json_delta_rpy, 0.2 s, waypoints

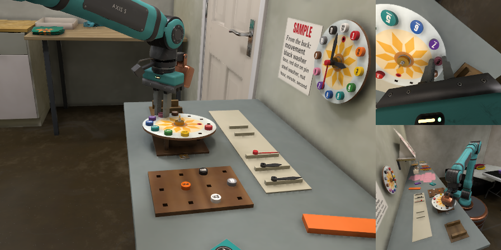R 503 321 62, -1 1 -100, -61 79 1, 19. Base. Camera 288 -531 414, 30 86 -41, 95 -31 5

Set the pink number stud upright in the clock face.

{"arm": {"position": {"x": -0.3, "y": 1.1, "z": 0.5}, "rotation": {"roll": -0.3, "pitch": -0.2, "yaw": 0.0}, "grip": 0.10}, "base": {"forward": 0.0, "left": -0.1, "turn_left": 0.0}}
